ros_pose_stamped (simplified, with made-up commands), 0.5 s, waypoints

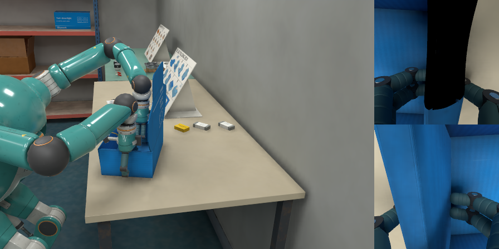R 514 -124 14, 0 3 -100, 3 100 3, 32, tips 0 -24 128, 12 25 129, -12 25 129. L 520 126 7, 0 -2 -100, 2 100 -2, 5, tips 0 12 127, 12 -10 129, -12 -10 129. Base. Camera 725 -1102 591, -2 93 -38, 100 4 3
right_pose: {position: {x: 0.5135, y: -0.1245, z: 0.0142}, orientation: {x: 0.015, y: 1.000, z: 0.014, w: 0.000}}
right_gripper: {position: 0.0319}
right_thumb: {thumb_x: 0.0000, thumb_y: -0.0240, thumb_z: 0.1279}
right_index: {index_x: 0.0115, index_y: 0.0251, index_z: 0.1291}
right_middle: {middle_x: -0.0115, middle_y: 0.0249, middle_z: 0.1294}
left_pose: {position: {x: 0.5202, y: 0.1261, z: 0.0069}, orientation: {x: 0.012, y: 1.000, z: -0.008, w: 0.002}}
left_gripper: {position: 0.0053}
left_thumb: {thumb_x: 0.0000, thumb_y: 0.0124, thumb_z: 0.1275}
left_index: {index_x: 0.0115, index_y: -0.0099, index_z: 0.1291}
left_middle: {middle_x: -0.0115, middle_y: -0.0102, middle_z: 0.1291}
base: {forward: 0.0000, left: 0.0000, turn_left: 0.000}

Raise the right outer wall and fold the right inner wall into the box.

right_pose: {position: {x: 0.5145, y: -0.1307, z: 0.0145}, orientation: {x: 0.015, y: 0.999, z: 0.036, w: -0.001}}
right_gripper: {position: 0.0101}
right_thumb: {thumb_x: 0.0000, thumb_y: -0.0175, thumb_z: 0.1268}
right_index: {index_x: 0.0115, index_y: 0.0183, index_z: 0.1285}
right_middle: {middle_x: -0.0115, middle_y: 0.0176, middle_z: 0.1286}
left_pose: {position: {x: 0.5193, y: 0.1274, z: -0.0072}, orientation: {x: 0.013, y: 1.000, z: -0.002, w: -0.004}}
left_gripper: {position: 0.0012}
left_thumb: {thumb_x: 0.0000, thumb_y: 0.0101, thumb_z: 0.1276}
left_index: {index_x: 0.0115, index_y: -0.0079, index_z: 0.1289}
left_middle: {middle_x: -0.0115, middle_y: -0.0089, middle_z: 0.1290}
